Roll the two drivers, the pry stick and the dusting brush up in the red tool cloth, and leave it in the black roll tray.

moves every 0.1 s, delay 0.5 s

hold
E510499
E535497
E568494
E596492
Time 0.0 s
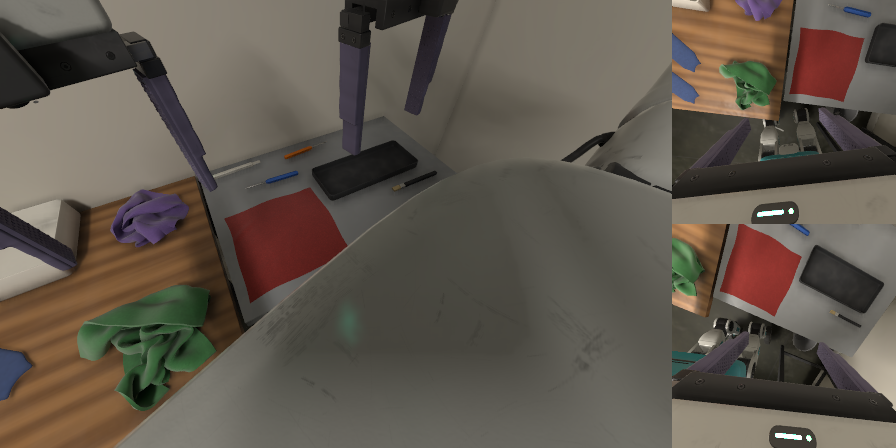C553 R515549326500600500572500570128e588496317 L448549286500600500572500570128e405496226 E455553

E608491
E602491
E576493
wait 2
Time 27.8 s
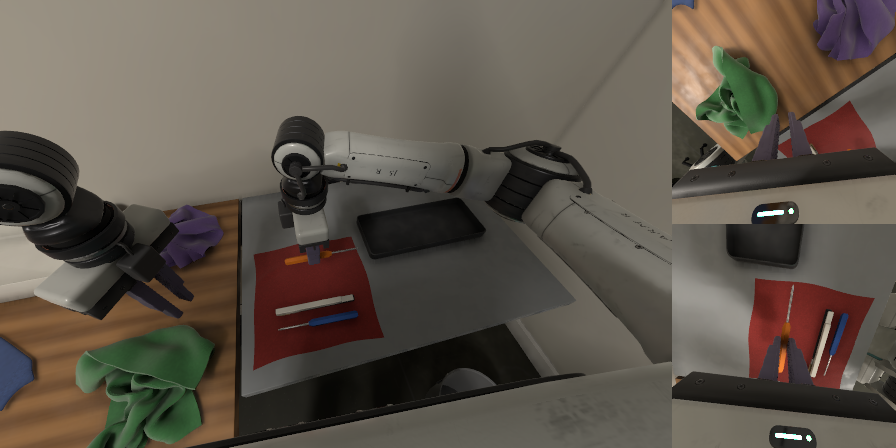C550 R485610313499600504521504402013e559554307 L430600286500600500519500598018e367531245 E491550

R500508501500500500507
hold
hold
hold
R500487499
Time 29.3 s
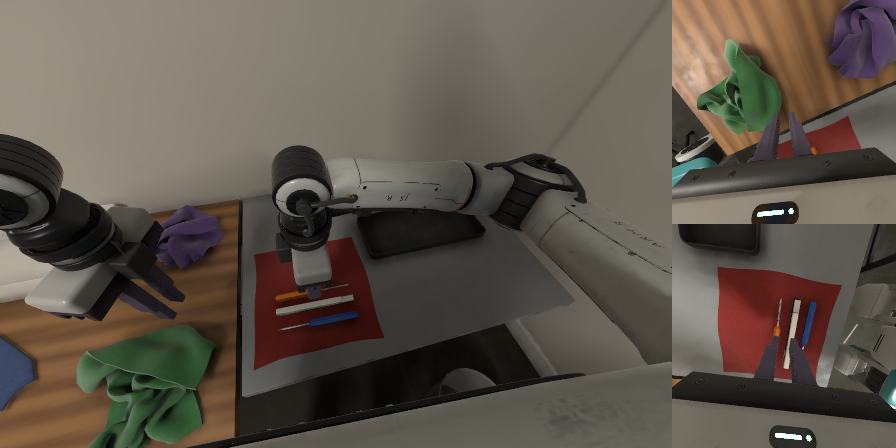C550 R492610297497600501519501402020e570556305 L433601285501600500509500600018e369531248 E491550

R510520492499500500500 L522515492
R503520495 L514515494500501498500e509528507
R501517497 L509519495e504549498
L505525495e501542494
L502523496
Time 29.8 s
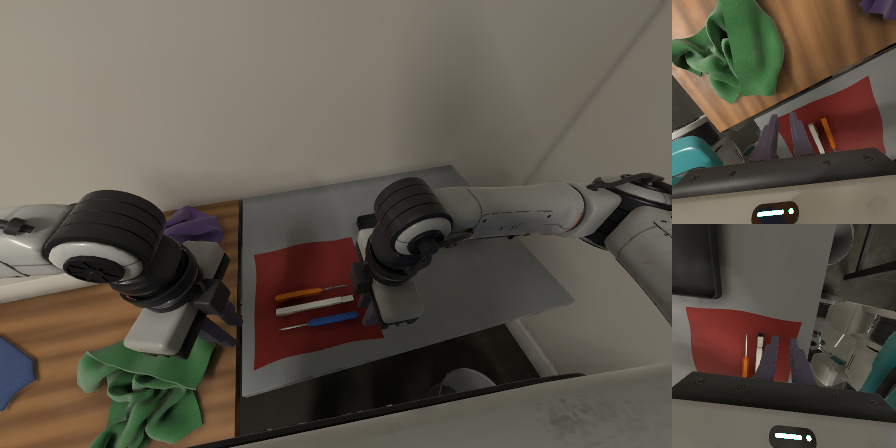C550 R514614285493600500519501402020e593559296 L458610276505600499511500599021e381535267 E491550

R500500500
L500502500
hold
hold
R499505499 L504505498e503511500
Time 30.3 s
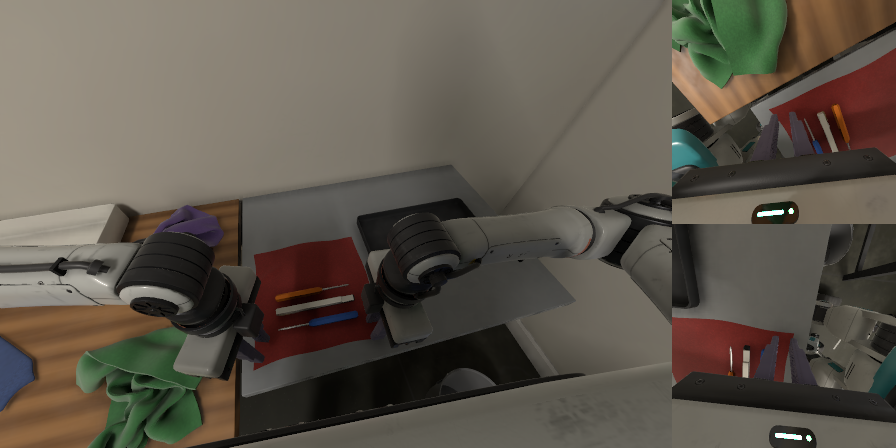C550 R516622283493600499519500402020e595562294 L464619273507600499512501599021e384550268 E491550

R499509498 L507509496e506523498
R499509499 L505509497e506519498
R499506500 L502506499
R500504500 L500504500
R500503500500500500490 L500503500500500500490
hold
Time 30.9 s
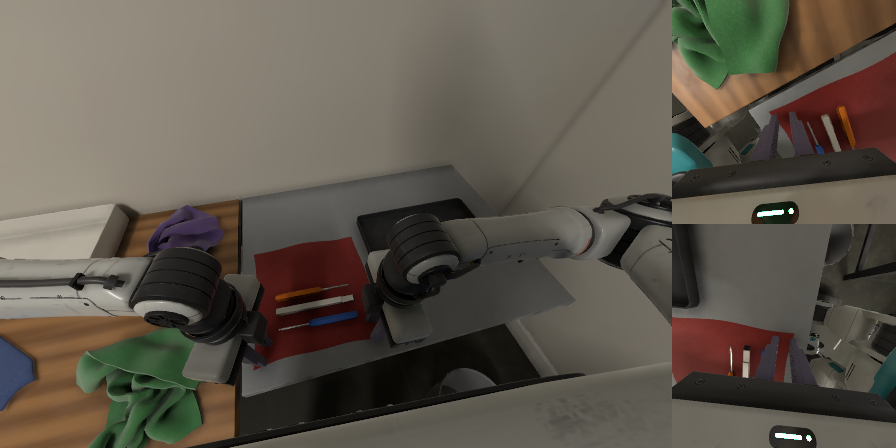C550 R516623283493600499519500402020e595563294 L465623272507600499512500599021e386556267 E491550

R500503501500500500490 L499503501500500500490
L499503502
R500503502500500500491 L499503501499500500494
R500503501500500500495 L499503501500500500494
R500503501500500500495 L499503501500500500494
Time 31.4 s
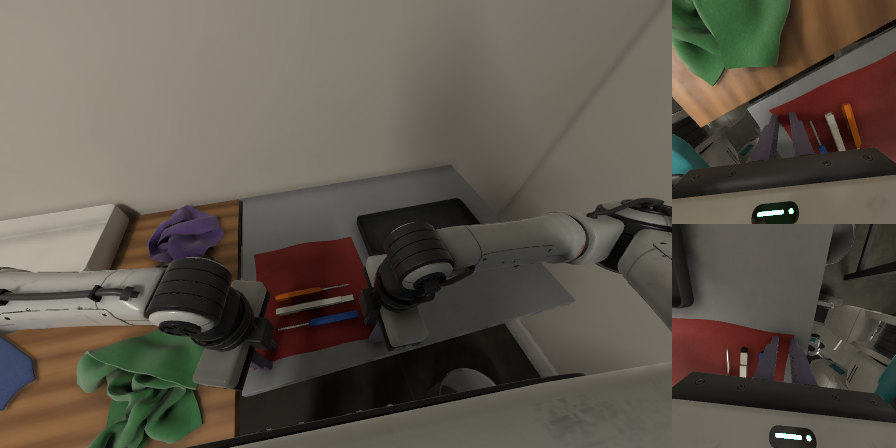C550 R516625283493600499519501402020e595563294 L466625272507600499512500599021e386558267 E491550

R501503501500500500495
R500501502500500500495 L499501501
R500495504 L499495503
R500488505 L498488505
R500490503 L499490503
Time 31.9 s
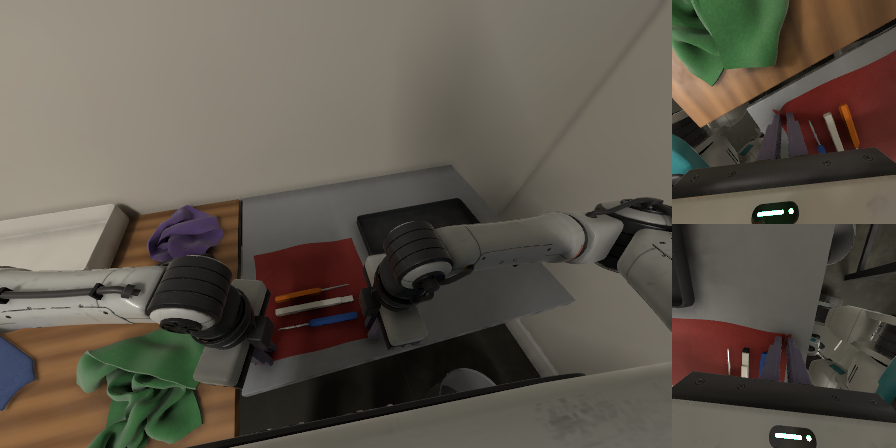C550 R515625283493600499519501402010e594563294 L466625273507600500512500599011e386558267 E491550

R500496501 L500496500
hold
R500500500
hold
hold
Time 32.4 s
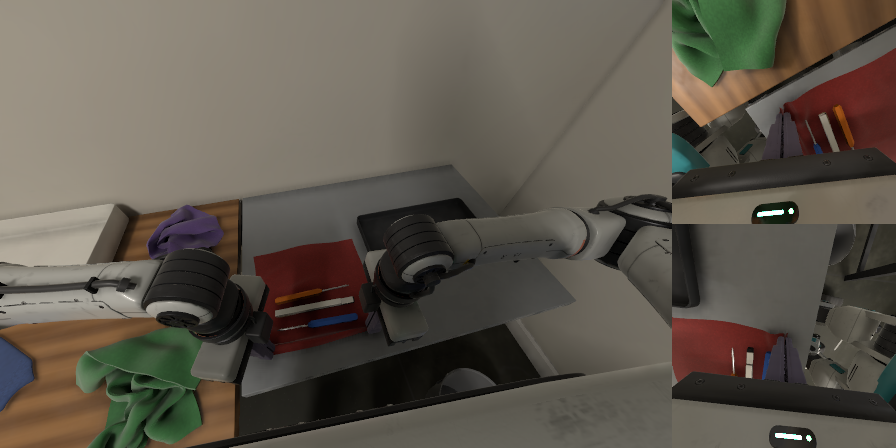C550 R515623284493600499520501402002e594562294 L465623274507600499512500599002e386557267 E491550

hold
hold
hold
hold
hold
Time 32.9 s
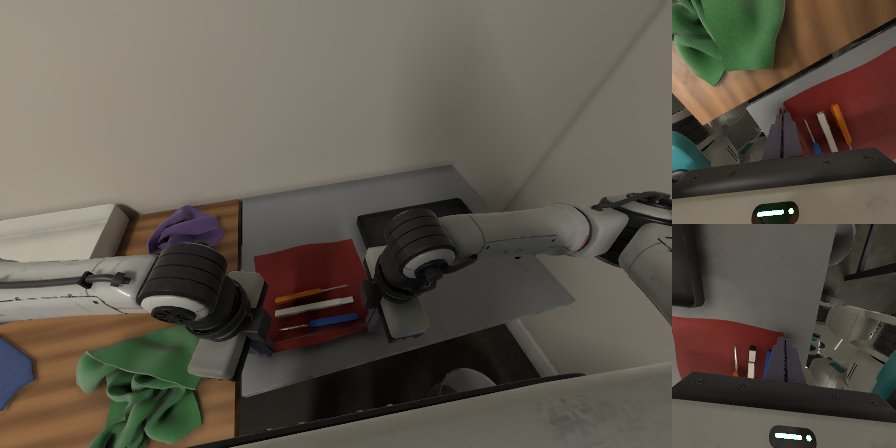C550 R515622285493600499520501402002e594561294 L465622274507600499512500599002e386556267 E491550

hold
hold
hold
hold
hold
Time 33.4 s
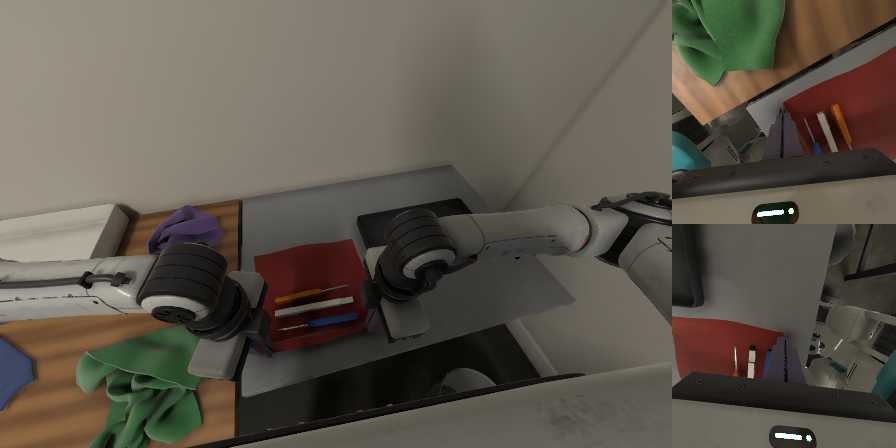C550 R515622285493600499520501402002e594561294 L465622274507600499512500599002e386556267 E491550

hold
hold
hold
R499494504 L499495505500499500500
R498489508 L498489510500498500500
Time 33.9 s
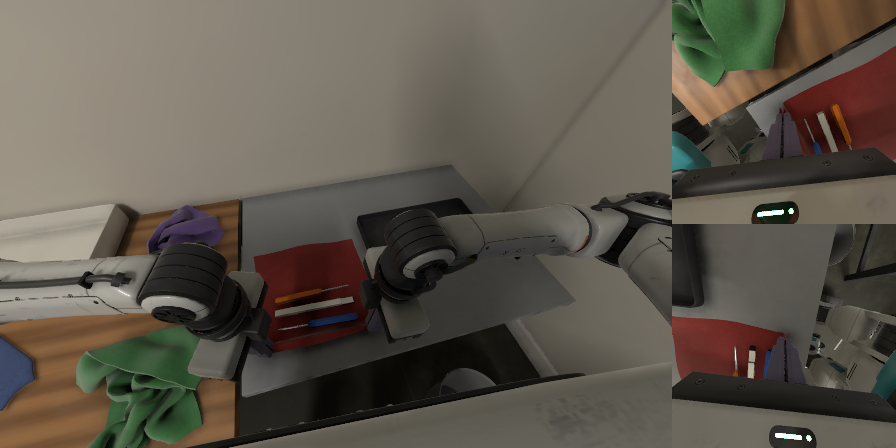C550 R515622285493600499520501402002e594562294 L465622274507600499512500599002e386556267 E491550

R498487511 L497487513500497500500
R497487512 L496487515500497500500
R495486516 L495486518500497500500
R494486521 L494487522500496500500
R494490524 L493490525500495500500
R494494526 L493494526500494500500
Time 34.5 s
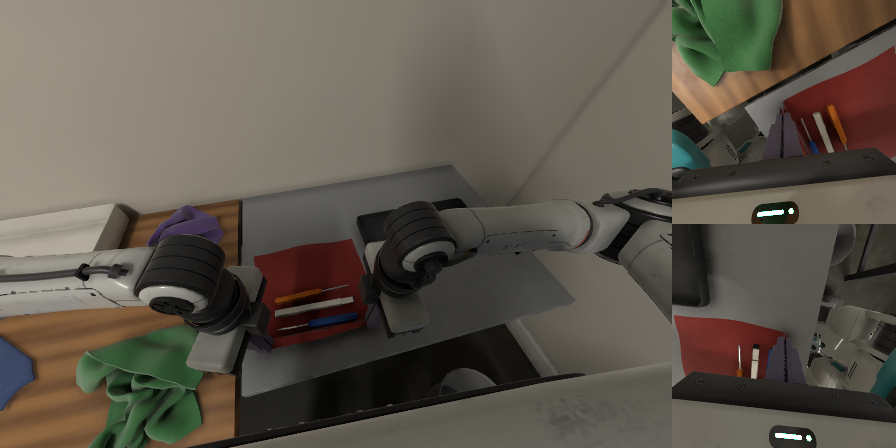C550 R515619287493600499519501402002e594559296 L465619277507600499510500600002e386554268 E491550

R495500526 L494499527500494500500
R495506525 L495506526500495500500
R496513521 L495514522501496500500
R497519516 L496519517501496500500e503504501
R498521508 L498521509
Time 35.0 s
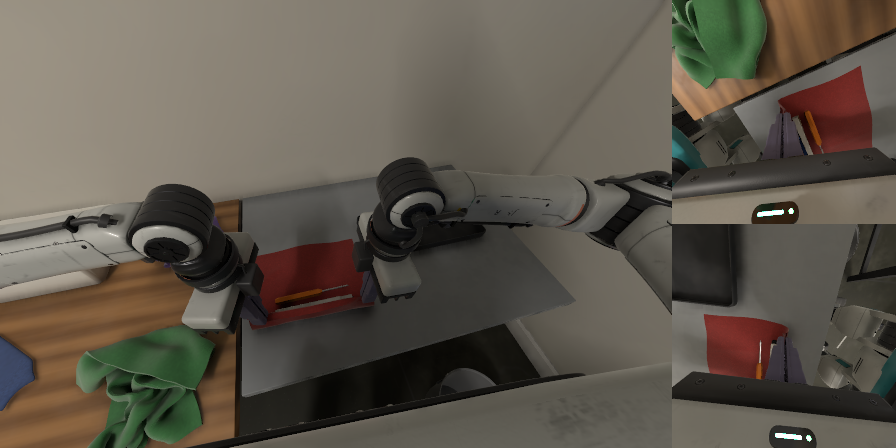C550 R512612296493600499520501402002e591556298 L462612287507600500503500600002e385551268 E491550

R500520502500500500518 L500519501501500500518
R500512500 L500512498
R500503500 L500503500
hold
L500499500
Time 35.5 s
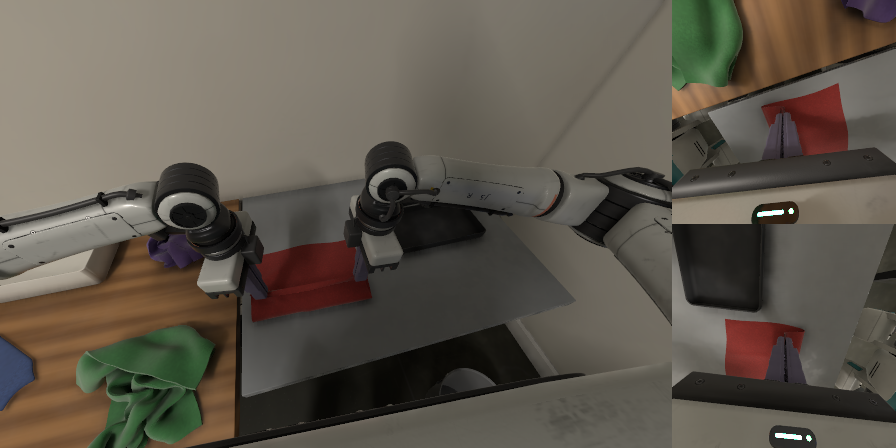C550 R510617308493600499520500402002e589557299 L460617299507600500494500600002e386552269 E491550

R500499500
R500497501 L500497501
R499490506 L499490506500499500500
R497483513 L497483513500497500500
R495486526 L494486525500495500500
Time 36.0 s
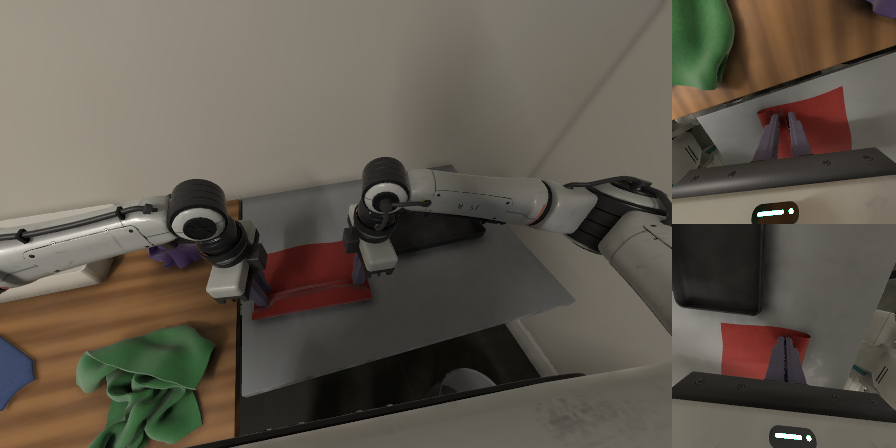C550 R510622309493600499520500402002e588559298 L460623300507600501494500600020e386554268 E491550

R494493537 L490493535499494500500
R494499541 L490499540499493500500
R494504540 L491504539500494500500
R495512532 L492512531501496501500
R496518523 L494518522e507502505
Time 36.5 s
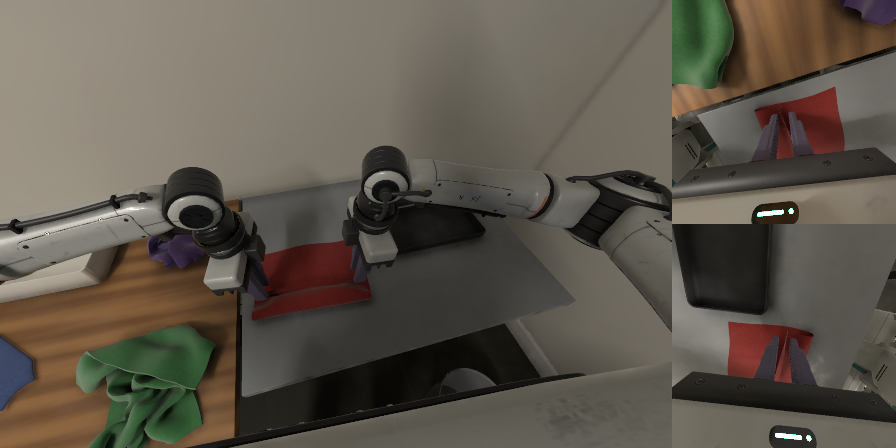C550 R509618312493600499520500402020e588557299 L459618303507600501492499600020e386552269 E491550

R498514512 L498514512e503501502
Le500500500
hold
hold
R498505499 L499505500
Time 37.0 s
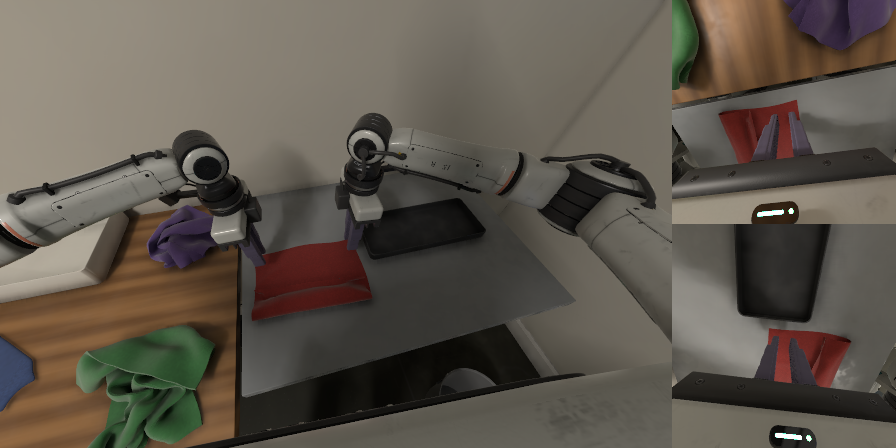C550 R506619332493600498520499402020e579555303 L454619322507600500481501598020e392552274 E491550

R497509498 L498509499
R498509498 L498509499
R499506500 L499506500
R500503500 L500503500
R500503500500500500490 L500503500500500500490
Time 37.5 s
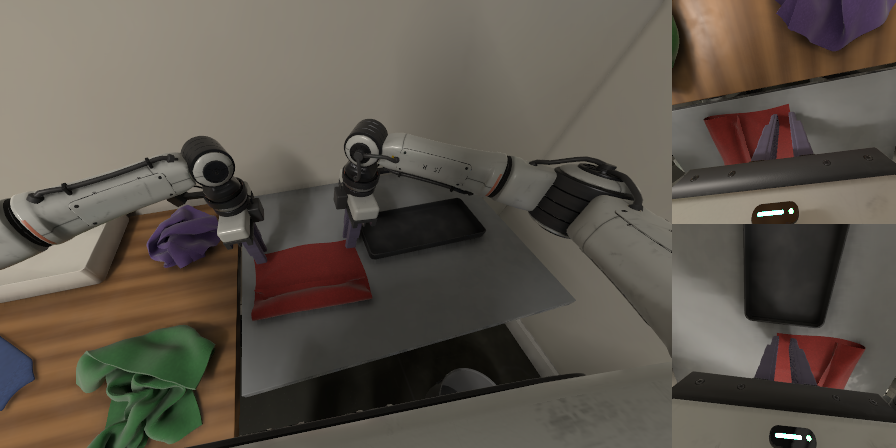C550 R506622335493600499520500402020e578557303 L454622325507600501481500598020e393552275 E491550

L500503499
R501503499500500500490 L500503499500500500490
R501503498 L500503498500500500492
R501503498500500500495 L500503498500500500495
R501503498499500500495 L500503498500500500495
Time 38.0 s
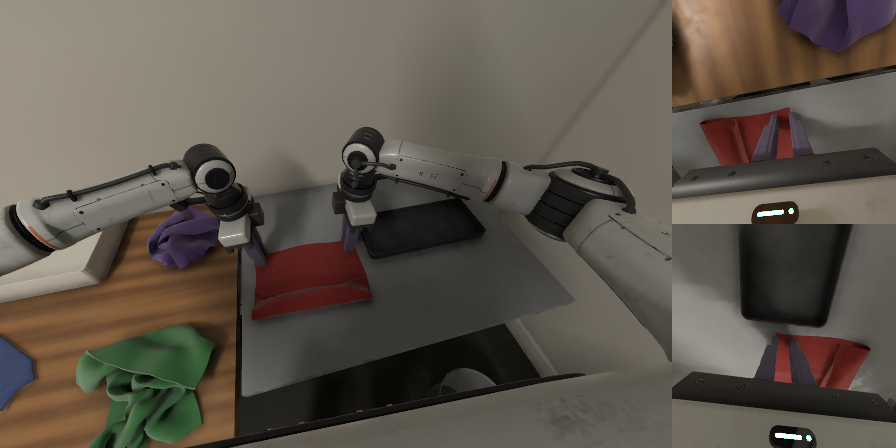C550 R505625335493600499520500402020e577558303 L453625325506600501481500598020e393553274 E491550

hold
hold
R501501499 L500502498
R501495497 L500495496
R502488495 L500488495
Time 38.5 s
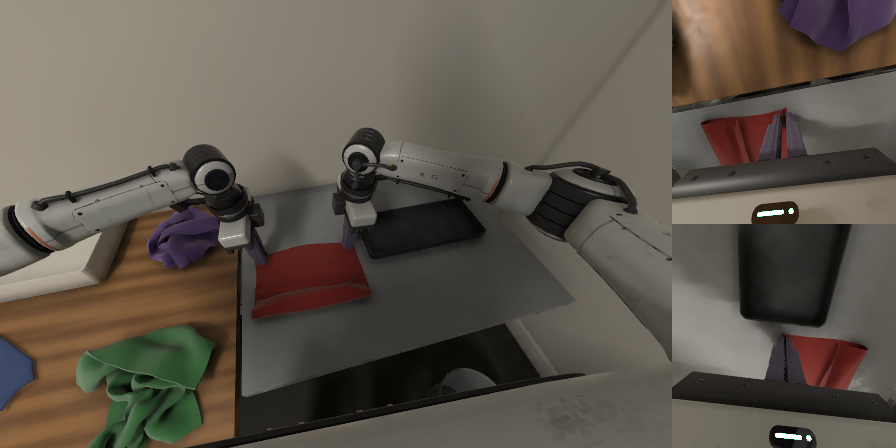C550 R505625334493600499520501402002e578558303 L453625325507600502481499598008e392553274 E491550

R501489497 L500489497
hold
hold
hold
R503485491 L503485491
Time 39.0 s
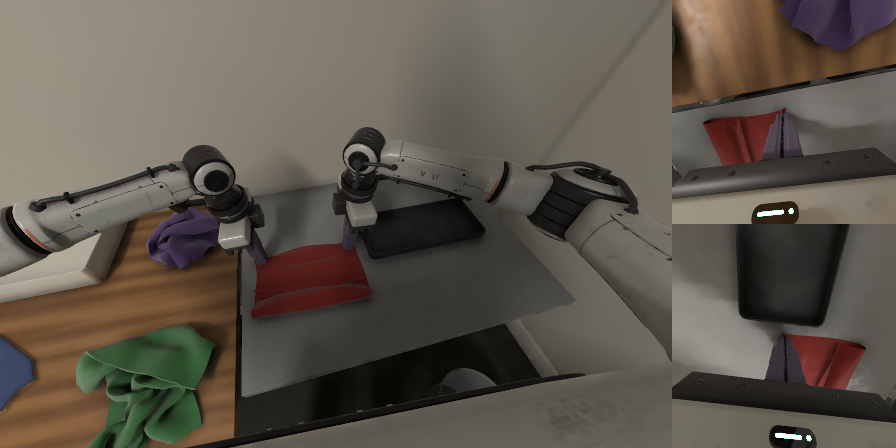C550 R505624333493600499520500402001e578558303 L453624323507600502481500598002e392553273 E491550

R506471482 L505470482499501500500
R507467476 L506467476500503500500
R507472473 L506472473500504500500
R507477470 L507477469499505500500
R508482466 L507482466499507500500
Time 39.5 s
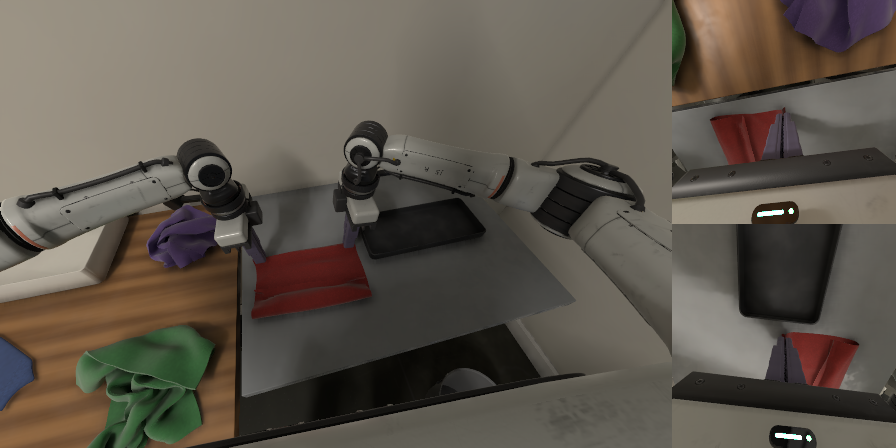C550 R505622333493600499520500402001e579557303 L453622323507600502481500598002e391552273 E491550

R508489463 L508489463499508500500e493494495
R508497462 L508498461499508500500e494497495
R508506462 L508506462499507500500
R507513464 L507513464499507500500
R507521467 L506521468499507500500
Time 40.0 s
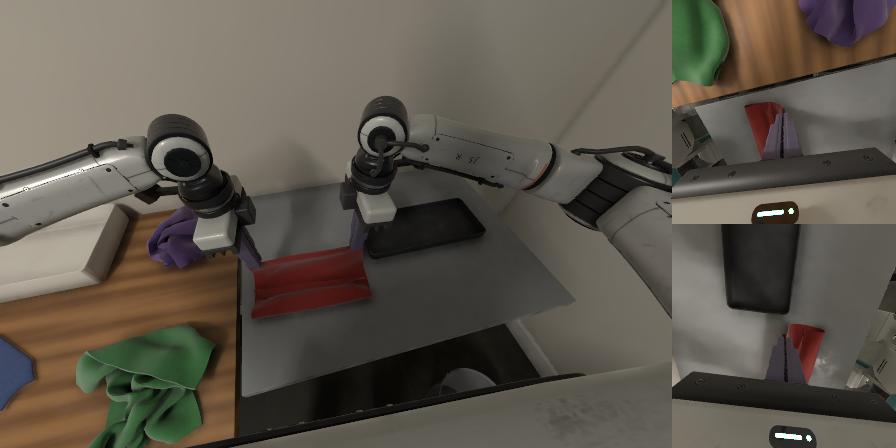C550 R509607319493600499520501402001e586551302 L457606309507600502486499599002e387547271 E491550

R506526472 L506526472499506500500
R504529483 L504528482499504500500
R501528493500500500500 L502529492
R500526501e501507496 L500527501500500500500
R499522505500500500518e501505497 L499522505500499500518
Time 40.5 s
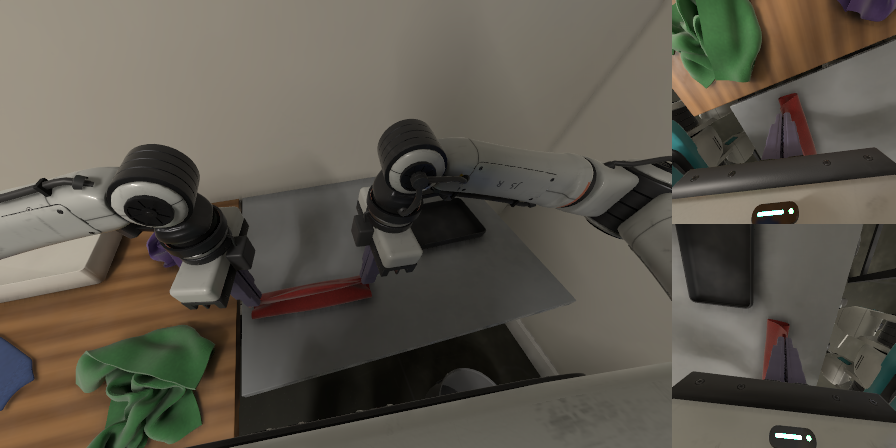C550 R513606299493600499520501402001e591553299 L461606289507600501501499600002e384547268 E491550

R499512504 L499512504
L499503501
hold
R500499499 L500499500
hold
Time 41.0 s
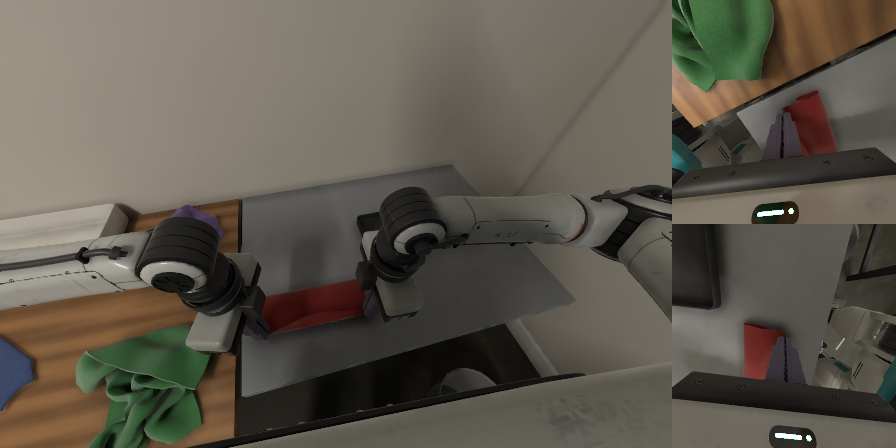C550 R514622292493600499519500402001e594561295 L462623281507600499507500600002e384556266 E491550

R500497500 L501497499
R500488499 L500488499
R500480499500500500540 L500479500500500500540
R499480505 L499480505500499500500
R498485512 L498485511500498500500
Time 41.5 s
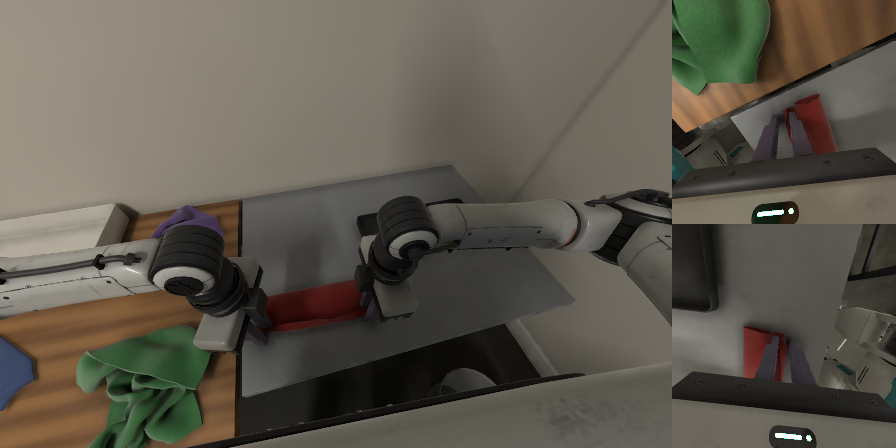C550 R514624292493600499520500402019e594561295 L462624282507600499506500600020e384557265 E491550

R496491520 L496491520500496500500
R495497524 L494497525500495500500
R496504523 L495504523500495500500e501497502
R497509518 L496509518500496500500
R498507510 L498507510
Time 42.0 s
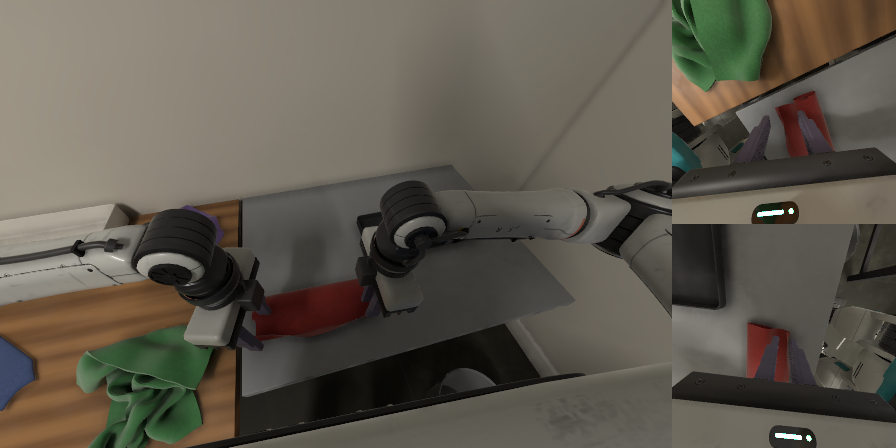C550 R514617293493600499519501402021e593558296 L462617283507600500505500600060e384554267 E491550

L499503503
R500500500
hold
R500502500 L500502500
R501508500 L502508501
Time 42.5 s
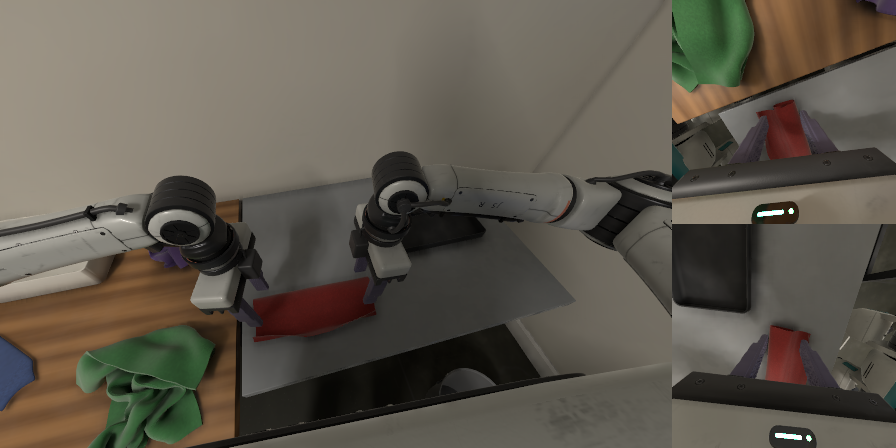C550 R512617304493600499520500402059e591557298 L460617294507600500497501600060e385552268 E491550

R502515500 L503514502
R502518501 L503517502
R500516500 L501516501
R500509500 L500510499
R500503500500500500478 L500503500501500500478
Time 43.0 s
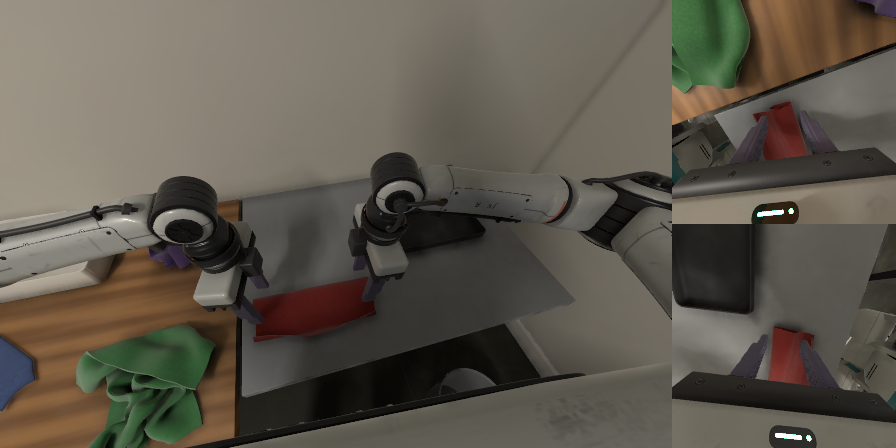C550 R512618305493600499520501402059e591557298 L459618294507600500497500600060e385552268 E491550

hold
R499501501500500500460 L499501501500499500460
R499501502500500500460 L499501502500499500460
R500501502500500500460 L500501502500500500460
R500501502500500500490 L500501502500500500490
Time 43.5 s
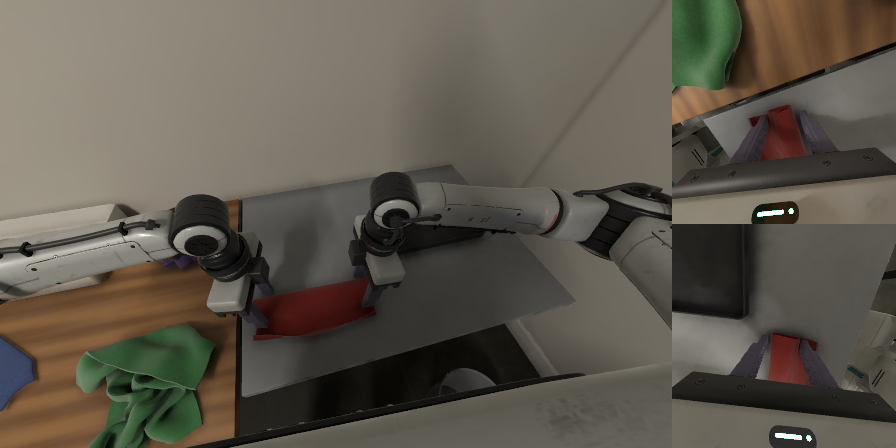C550 R512625305493600499520500402059e592560296 L461625295507600500497500600060e386556267 E491550

R500501502500500500495 L499501502500500500490
L499501501500500500490
L499501501500500500490
L500501500500500500490
R500499500 L500499501500499500491
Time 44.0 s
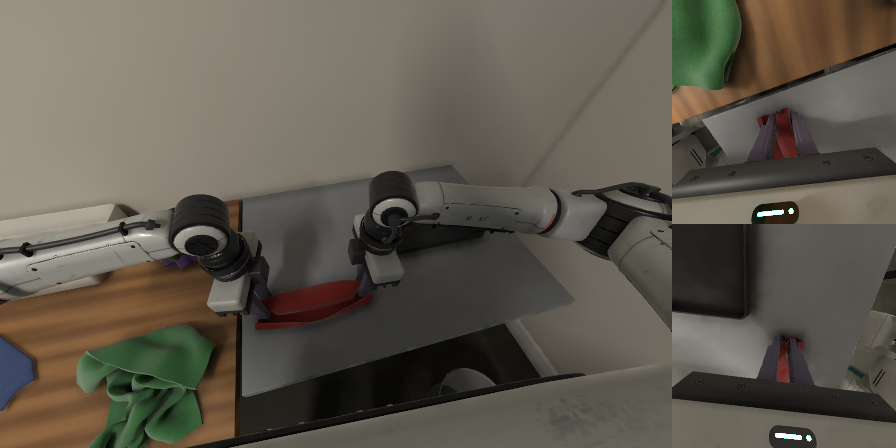C550 R512625305493600499520500402005e591560297 L460625296507600500497500600020e386556268 E491550

R500493500 L500493500500499500491
R499487500 L501487500500500500491
R499489500 L501489500
hold
hold
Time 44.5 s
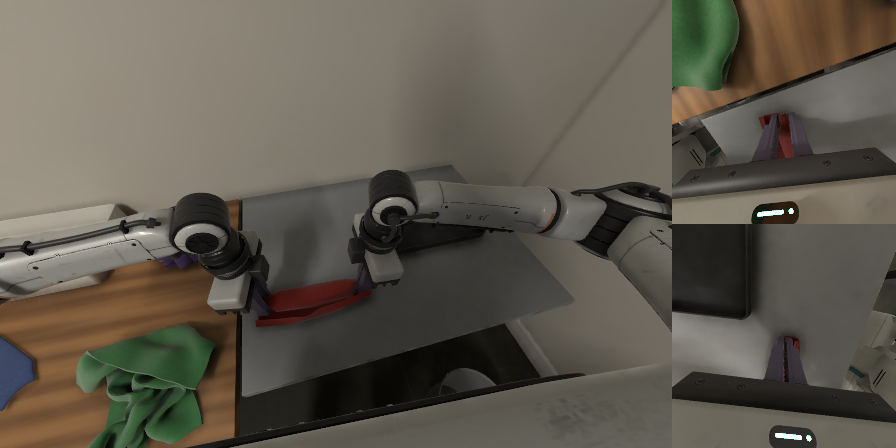C550 R512625306493600499520500402003e591560297 L460625296507600500497500600019e386556268 E491550

hold
L500500500500500500495
L500500500500500500495
hold
hold
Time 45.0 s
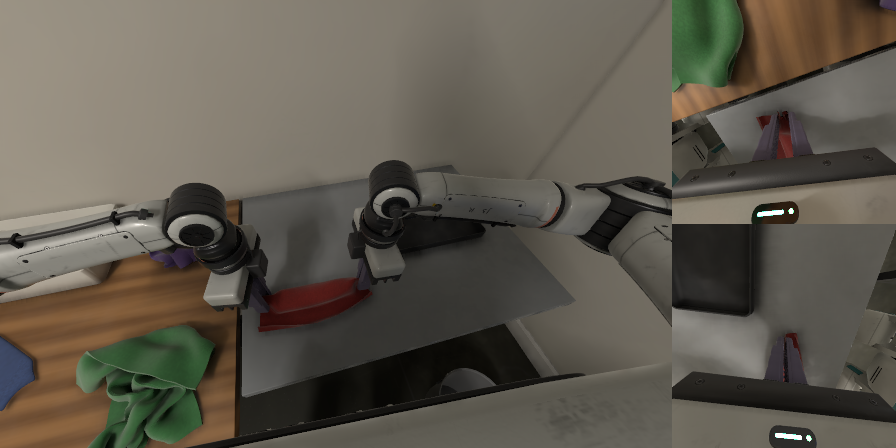C550 R512621306493600499520500402003e591559297 L461621296507600500496500600019e386554268 E491550

hold
hold
hold
hold
hold
